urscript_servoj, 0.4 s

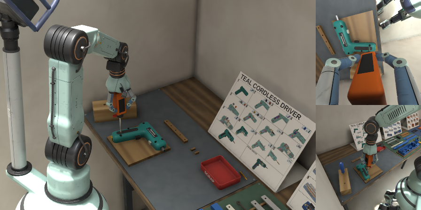R joints -16 -7 126 -3 51 -101, 308 86 198, 2 1 -100, -47 88 -1, 42, tips 0 -30 146, 26 12 146, -22 17 145. Torso joints 256. Base. Camera -714 -932 1263, 63 50 -59, 63 -78 0
servoj([-0.2752, -0.1288, 2.2024, -0.0551, 0.8957, -1.7549])
rq_move(180)
set_thumb([0.000, -0.030, 0.146])
set_index([0.026, 0.012, 0.146])
set_middle([-0.022, 0.017, 0.145])
set_torso([0.256])
set_base([0.000, 0.000, 0.0000])

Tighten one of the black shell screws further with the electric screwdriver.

servoj([-0.2694, -0.1186, 2.2194, -0.0494, 0.8682, -1.7641])
rq_move(207)
set_thumb([0.000, -0.002, 0.132])
set_index([-0.007, -0.009, 0.124])
set_middle([0.007, -0.005, 0.125])
set_base([0.000, 0.000, 0.0006])
